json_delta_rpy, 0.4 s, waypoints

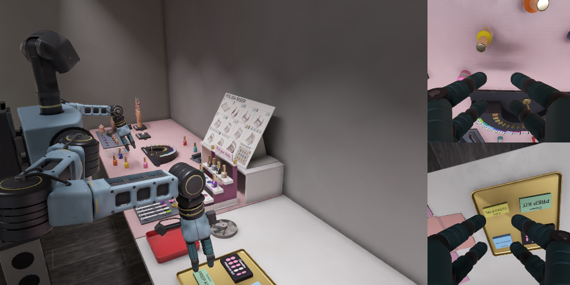R 265 -504 940, 12 -4 -99, 34 94 0, 28, tips 19 -22 131, 19 22 131, -19 22 131, -19 -22 131. L 460 563 875, 26 -4 -97, 11 99 -1, 26, tips 18 21 131, 19 -21 131, -19 -21 131, -19 21 131. Base. Camera -46 -1023 1458, 53 78 -33, 82 -57 -1

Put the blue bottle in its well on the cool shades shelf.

{"right": {"position": {"x": -0.1, "y": 0.2, "z": 0.2}, "thumb": {"thumb_x": 0.0, "thumb_y": -0.2, "thumb_z": 0.0}, "index": {"index_x": 0.0, "index_y": 0.3, "index_z": 0.0}, "middle": {"middle_x": 0.0, "middle_y": 0.2, "middle_z": 0.6}, "ring": {"ring_x": 0.0, "ring_y": 0.6, "ring_z": 0.5}}, "left": {"position": {"x": -43.4, "y": 138.8, "z": -25.7}, "rotation": {"roll": 0.8, "pitch": 0.0, "yaw": 9.9}, "thumb": {"thumb_x": 0.0, "thumb_y": 0.1, "thumb_z": 0.0}, "index": {"index_x": 0.0, "index_y": 0.5, "index_z": 0.0}, "middle": {"middle_x": 0.0, "middle_y": -0.9, "middle_z": 0.0}, "ring": {"ring_x": 0.0, "ring_y": 0.9, "ring_z": 0.1}}, "base": {"forward": -0.1, "left": -0.1, "turn_left": 0.0}}
